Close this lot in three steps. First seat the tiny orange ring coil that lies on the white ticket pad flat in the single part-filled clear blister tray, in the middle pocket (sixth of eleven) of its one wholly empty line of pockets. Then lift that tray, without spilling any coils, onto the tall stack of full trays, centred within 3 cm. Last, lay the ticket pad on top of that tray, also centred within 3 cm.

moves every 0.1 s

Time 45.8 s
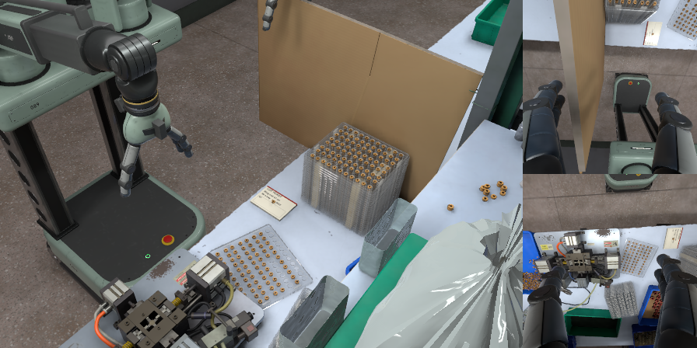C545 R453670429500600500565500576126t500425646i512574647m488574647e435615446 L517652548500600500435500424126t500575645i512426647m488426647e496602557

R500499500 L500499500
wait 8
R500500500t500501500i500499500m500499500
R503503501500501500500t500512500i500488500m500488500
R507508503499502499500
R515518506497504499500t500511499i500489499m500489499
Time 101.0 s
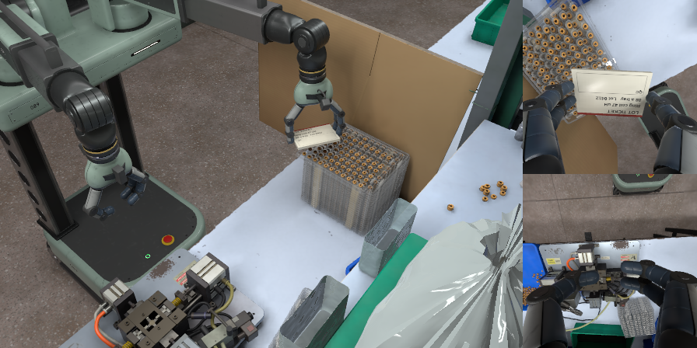C545 R433691422500600500565500576026t500478629i512521631m488521630e417633442 L534699490509599488404505473101t500561645i512443646m488443647e509640512

L524502504497481500500
L523502504497481499500
L524501504497480499500
L523501504497480499500
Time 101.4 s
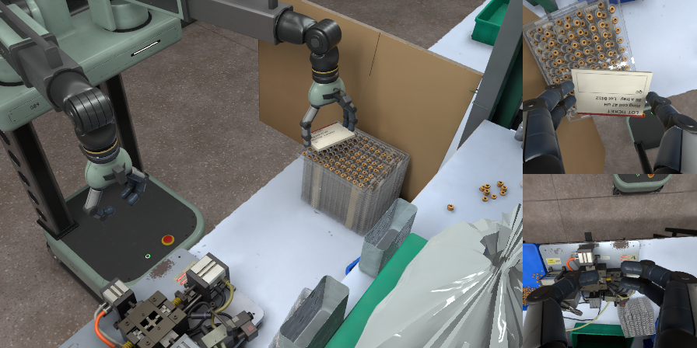C545 R433691422500600500565500576026t500478629i512521631m488521630e417633442 L543700491512598487413504451101t500561645i512443646m488443647e515642514

L523501504497481499500
L522502504497481499500
L520503504497482500500
L516504504497485500500
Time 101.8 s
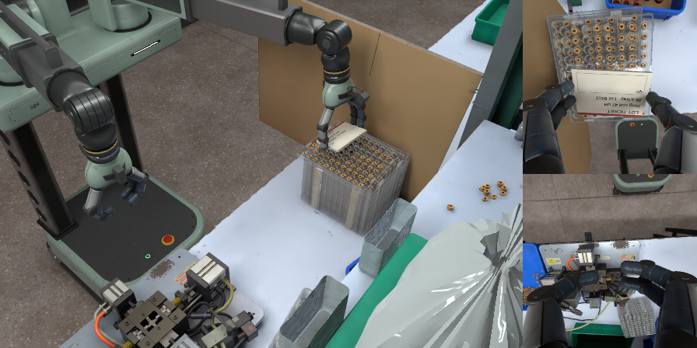C545 R433691422500600500565500576026t500478629i512521631m488521630e417633442 L551702493516598487429502430101t500561645i512443646m488443647e521643515

L513505503498488500500
L509511502
L506516501
L503518501
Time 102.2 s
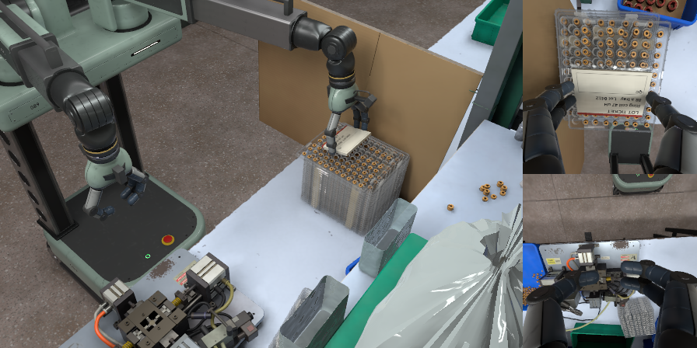C545 R433691422500600500565500576026t500478629i512521631m488521630e417633442 L555706493516598487435501424101t500561645i512443646m488443647e524646515

L502514501
L500510501
L500507500
hold
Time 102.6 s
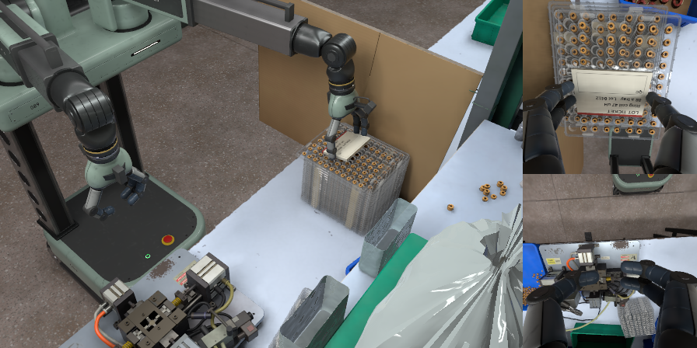C545 R433691422500600500565500576026t500478629i512521631m488521630e417633442 L555710493517598487434501424101t500561645i512443646m488443647e524650515

L500501500
hold
hold
L500500500
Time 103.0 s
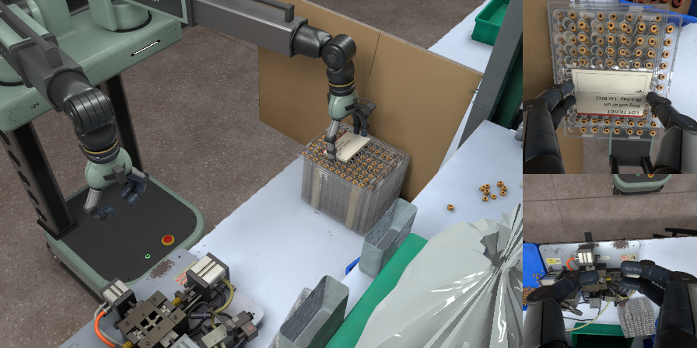C545 R433691422500600500565500576026t500478629i512521631m488521630e417633442 L555710493517598487434501425101t500561645i512443646m488443647e524650515

L500501500t500494501i500504500m500503500
Lt500498500i500501500m500501500
Lt500502500i500498500m500499500
Lt500507499i500494500m500495500
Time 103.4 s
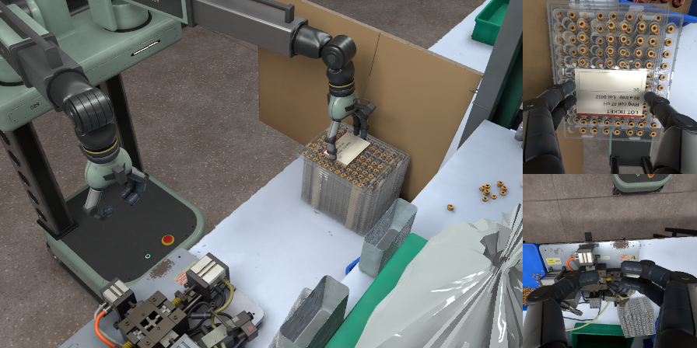C545 R433691422500600500565500576026t500478629i512521631m488521630e417633442 L555711493517598487434501425097t500558646i512444647m488443647e524651515

Lt500508500i500492500m500493500
Lt500506500i500492500m500492500
Lm500495500
hold
hold
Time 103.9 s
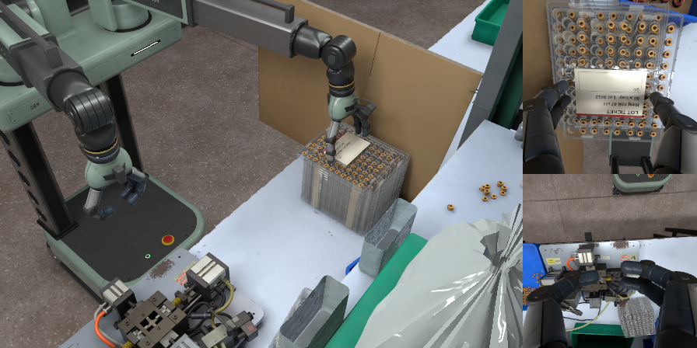C545 R433691422500600500565500576026t500478629i512521631m488521630e417633442 L555711493517598487434501425115t500567646i512435647m488435647e524651515

hold
L499498500
L499494500
L499489500t500505500i500494500m500494500
L499482501t500512498i500487498m500487498
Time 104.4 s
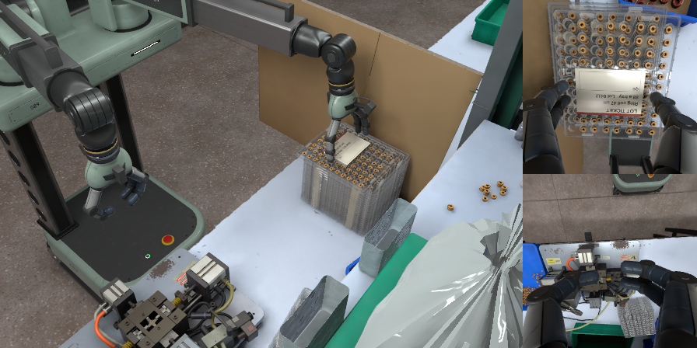C545 R433691422500600500565500576026t500478629i512521631m488521630e417633442 L555709493517598487434501425117t500568646i512434647m488434647e524650515

L497475501
L492466502m500493498
L485459503
L471460505
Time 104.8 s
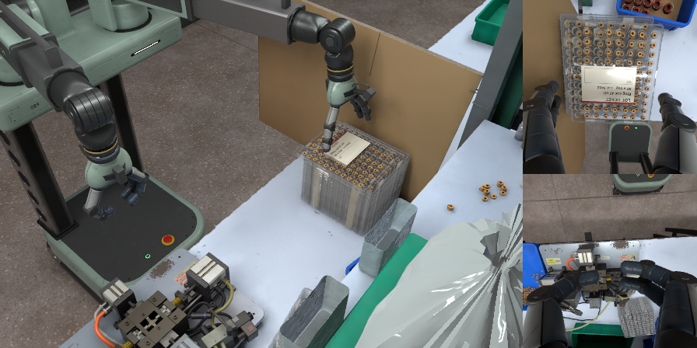C545 R433691422500600500565500576026t500478629i512521631m488521630e417633442 L553699494517598487434501425126t500579644i512422645m488422645e522641516

L459464506
L448472507
L445477508
L449481507
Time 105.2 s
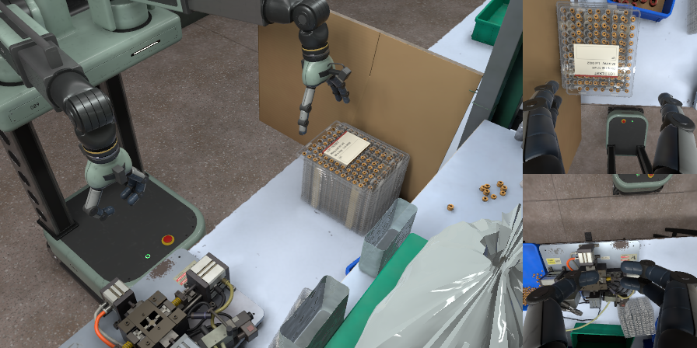C545 R433691422500600500565500576026t500478629i512521631m488521630e417633442 L539689496517598487434501424126t500579644i512422645m488422645e506632519

L457485506
L469489505
L479493503
L489496502
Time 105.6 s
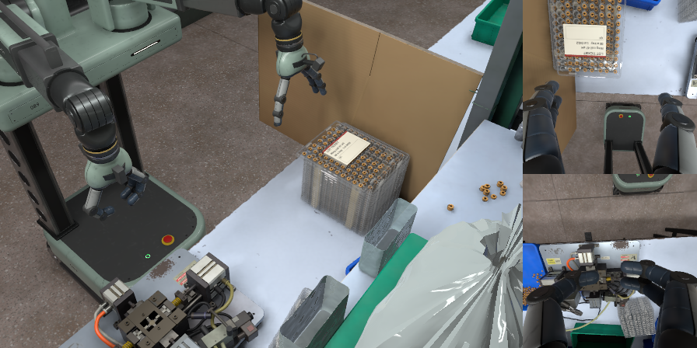C545 R433691422500600500565500576026t500478629i512521631m488521630e417633442 L524684498517598487434501425126t500579644i512422645m488422645e494629521

hold
hold
hold
hold
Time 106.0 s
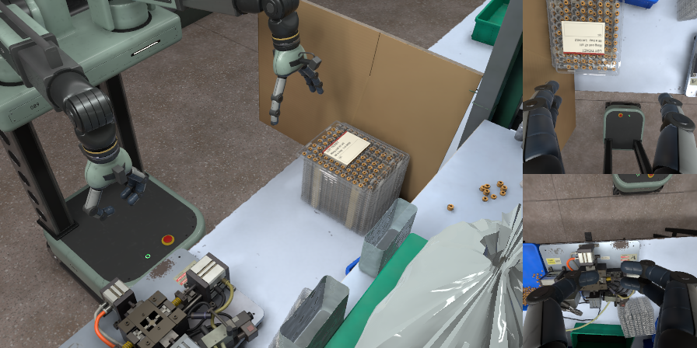C545 R433691422500600500565500576026t500478629i512521631m488521630e417633442 L523684498517598487434501425126t500579644i512422645m488422645e493628521

L500499500
hold
hold
hold
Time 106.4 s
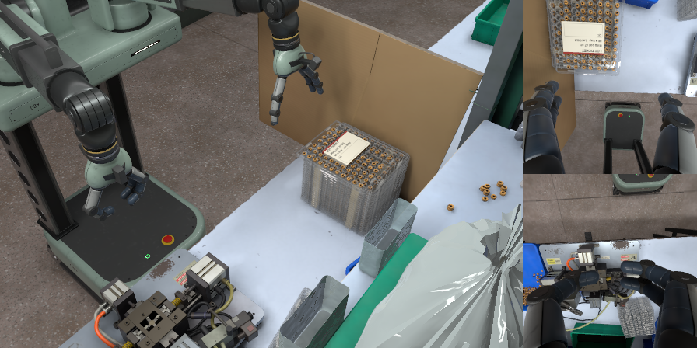C545 R433691422500600500565500576026t500478629i512521631m488521630e417633442 L523684498517598487434501425126t500579644i512422645m488422645e493628521

done
